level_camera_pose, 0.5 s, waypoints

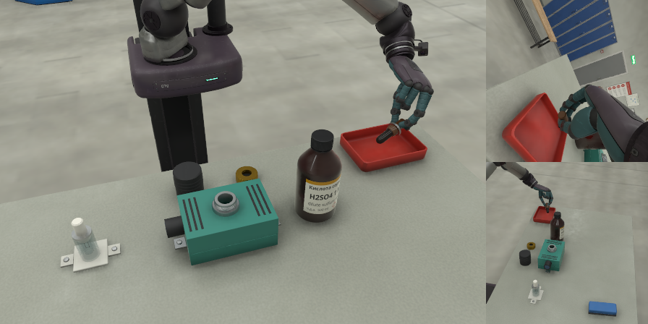R 333 503 753, -31 87 -38, 48 -20 -86, 12, tips 15 31 125, 24 58 126, 6 58 125, -10 43 56, -22 42 51. Camera 587, -2 63 78, 100 3 0
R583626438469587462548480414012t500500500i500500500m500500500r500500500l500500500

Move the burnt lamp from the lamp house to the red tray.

R582638438469587462548480414000t503514496i497490497m500496499
